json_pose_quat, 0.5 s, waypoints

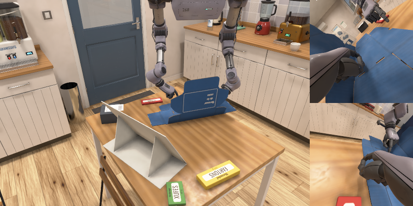R -2 -158 27, -17 -1 -99, 11 99 -3, 0, tips 32 78 95, 26 110 122, 5 40 64, -11 37 59, -27 36 55. L 133 117 16, 23 -19 -96, -33 91 -26, 0, tips 33 -78 94, 26 -110 122, 5 -40 64, -11 -38 59, -27 -36 55. Base. Camera 1379 -161 810, -86 -6 -51, -5 100 -4
{"right": {"position": [-0.002, -0.158, 0.027], "rotation": [0.084, -0.055, -0.995, 0.009], "gripper": 0.000, "thumb": [0.032, 0.078, 0.095], "index": [0.026, 0.110, 0.122], "middle": [0.005, 0.040, 0.064], "ring": [-0.011, 0.037, 0.059], "little": [-0.027, 0.036, 0.055]}, "left": {"position": [0.133, 0.117, 0.016], "rotation": [0.095, -0.180, 0.972, -0.114], "gripper": 0.000, "thumb": [0.033, -0.078, 0.094], "index": [0.026, -0.110, 0.122], "middle": [0.005, -0.040, 0.064], "ring": [-0.011, -0.038, 0.059], "little": [-0.027, -0.036, 0.055]}, "base": [0.000, 0.000, 0.000]}

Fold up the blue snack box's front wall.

{"right": {"position": [-0.002, -0.157, 0.027], "rotation": [0.084, -0.056, -0.995, 0.008], "thumb": [0.033, 0.078, 0.095], "index": [0.026, 0.109, 0.122]}, "left": {"position": [0.157, 0.095, 0.012], "rotation": [0.094, -0.180, 0.973, -0.113], "index": [0.026, -0.110, 0.121], "little": [-0.027, -0.036, 0.054]}}
